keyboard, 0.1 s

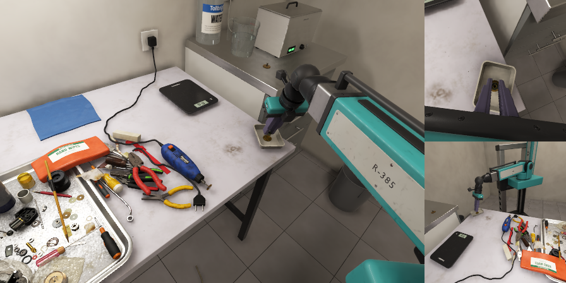R 255 547 671, -7 95 32, 98 0 19, 15. Camera 588, 6 68 73, 100 -9 0

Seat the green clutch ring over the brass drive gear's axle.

> x15
